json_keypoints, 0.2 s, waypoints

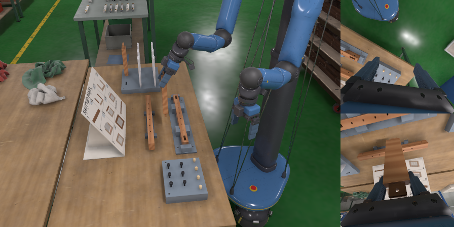R 574 -95 279, 46 -19 -87, 37 93 0, 60. L 435 340 247, 0 0 -100, 0 100 0, 94. Base. Camera 1089 1025 982, -36 -73 -59, -89 46 -2
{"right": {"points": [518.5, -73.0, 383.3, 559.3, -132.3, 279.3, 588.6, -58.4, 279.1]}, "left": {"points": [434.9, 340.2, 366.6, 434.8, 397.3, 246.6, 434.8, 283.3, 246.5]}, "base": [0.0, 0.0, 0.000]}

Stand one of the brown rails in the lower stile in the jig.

{"right": {"points": [514.6, -33.3, 382.6, 558.3, -84.9, 278.4, 581.8, -25.3, 278.4]}, "left": {"points": [434.7, 340.3, 366.6, 434.7, 397.3, 246.6, 434.7, 283.3, 246.6]}}
